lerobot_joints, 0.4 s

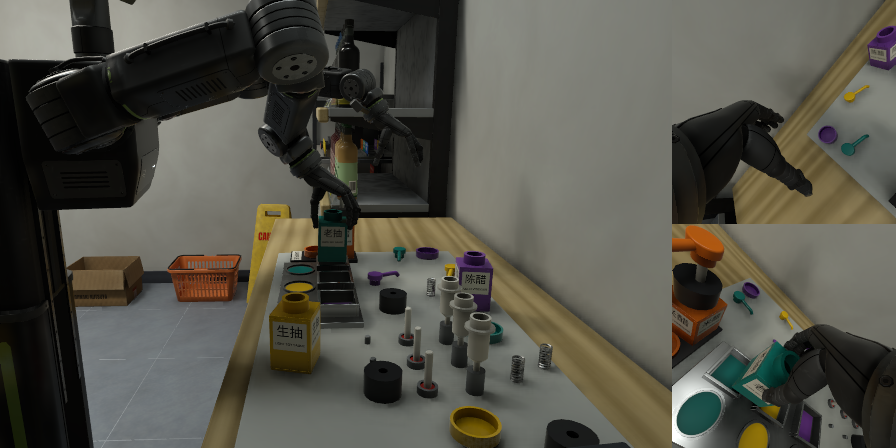R joints 112 22 -120 121 60 -74 115, 470 -43 994, 0 -1 -100, 99 -15 0, 52, tips 13 6 105, 18 71 106, 3 70 106, -11 71 102, -23 67 92. L joints 110 31 -112 76 95 -48 23, 662 131 1092, 1 0 -100, -92 40 0, 81, tips 13 10 103, 18 -89 104, 3 -90 105, -11 -90 102, -24 -88 86. Torso joints 750. Base. Camera 275 -942 1217, 21 95 -24, 98 -22 0
{"right_j1.pos": 111.9, "right_j2.pos": 21.6, "right_j3.pos": -119.8, "right_j4.pos": 120.9, "right_j5.pos": 60.1, "right_j6.pos": -74.1, "right_j7.pos": 115.3, "right_grip.pos": 64, "right_thumb_x.pos": 12.9, "right_thumb_y.pos": 6.4, "right_thumb_z.pos": 104.7, "right_index_x.pos": 17.7, "right_index_y.pos": 70.6, "right_index_z.pos": 105.5, "right_middle_x.pos": 3.3, "right_middle_y.pos": 70.4, "right_middle_z.pos": 105.7, "right_ring_x.pos": -10.5, "right_ring_y.pos": 70.9, "right_ring_z.pos": 102.3, "right_little_x.pos": -23.4, "right_little_y.pos": 66.6, "right_little_z.pos": 92.0, "left_j1.pos": 109.8, "left_j2.pos": 31.4, "left_j3.pos": -111.9, "left_j4.pos": 76.0, "left_j5.pos": 95.0, "left_j6.pos": -48.3, "left_j7.pos": 23.0, "left_grip.pos": 100, "left_thumb_x.pos": 12.7, "left_thumb_y.pos": 10.3, "left_thumb_z.pos": 103.3, "left_index_x.pos": 17.7, "left_index_y.pos": -89.0, "left_index_z.pos": 104.3, "left_middle_x.pos": 3.3, "left_middle_y.pos": -89.5, "left_middle_z.pos": 105.2, "left_ring_x.pos": -10.5, "left_ring_y.pos": -90.1, "left_ring_z.pos": 102.1, "left_little_x.pos": -23.6, "left_little_y.pos": -87.9, "left_little_z.pos": 85.7, "t1.pos": 749.7, "forward.pos": 0.0, "left.pos": 0.0, "turn_left.pos": 0.0}

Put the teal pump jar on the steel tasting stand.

{"right_j1.pos": 112.7, "right_j2.pos": 12.4, "right_j3.pos": -122.0, "right_j4.pos": 114.5, "right_j5.pos": 63.1, "right_j6.pos": -70.7, "right_j7.pos": 119.1, "right_grip.pos": 45, "right_thumb_x.pos": 12.9, "right_thumb_y.pos": 19.9, "right_thumb_z.pos": 103.8, "right_index_x.pos": 17.6, "right_index_y.pos": 62.7, "right_index_z.pos": 105.1, "right_middle_x.pos": 3.4, "right_middle_y.pos": 65.3, "right_middle_z.pos": 104.7, "right_ring_x.pos": -10.5, "right_ring_y.pos": 69.8, "right_ring_z.pos": 102.3, "right_little_x.pos": -23.4, "right_little_y.pos": 67.3, "right_little_z.pos": 92.0, "left_j1.pos": 109.9, "left_j2.pos": 31.4, "left_j3.pos": -111.8, "left_j4.pos": 76.0, "left_j5.pos": 95.1, "left_j6.pos": -48.4, "left_j7.pos": 23.0, "left_grip.pos": 100, "left_thumb_x.pos": 12.7, "left_thumb_y.pos": 10.3, "left_thumb_z.pos": 103.3, "left_index_x.pos": 17.7, "left_index_y.pos": -89.0, "left_index_z.pos": 104.3, "left_middle_x.pos": 3.3, "left_middle_y.pos": -89.5, "left_middle_z.pos": 105.2, "left_ring_x.pos": -10.5, "left_ring_y.pos": -90.1, "left_ring_z.pos": 102.1, "left_little_x.pos": -23.6, "left_little_y.pos": -87.9, "left_little_z.pos": 85.7, "t1.pos": 749.1, "forward.pos": 0.0, "left.pos": 0.1, "turn_left.pos": 0.0}
